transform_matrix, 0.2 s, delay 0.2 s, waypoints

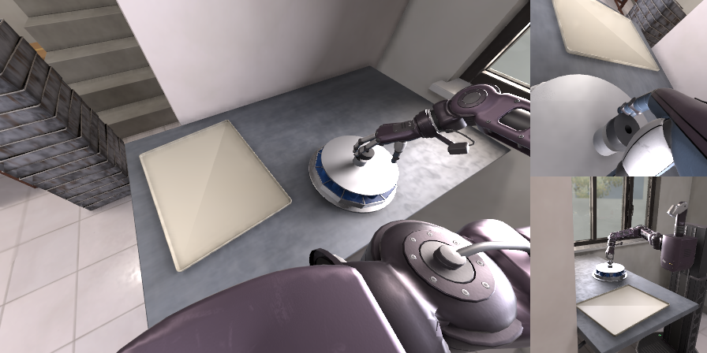R 309 -431 118, 0 0 -100, 62 79 0, 81, tips 13 -11 103, 20 90 104, 7 93 104, -8 34 55, -18 33 50. Base. Head -20 57. Camera 115 -27 511, 51 -18 -84, -34 -94 0
matrix: -0.788 0.616 -0.001 0.309 0.616 0.788 0.002 -0.431 0.002 0.001 -1.000 0.118; gripper: 0.081; thumb: 0.013 -0.011 0.103; index: 0.020 0.090 0.104; middle: 0.007 0.093 0.104; ring: -0.008 0.034 0.055; little: -0.018 0.033 0.050
base: 0.000 0.000 0.000
head: -0.350 1.002

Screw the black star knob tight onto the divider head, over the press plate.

matrix: -0.784 0.620 0.001 0.321 0.620 0.784 -0.002 -0.472 -0.002 -0.001 -1.000 0.116; thumb: 0.013 -0.011 0.104; index: 0.020 0.089 0.105; middle: 0.005 0.090 0.105
base: 0.000 0.000 -0.001
head: -0.343 1.001
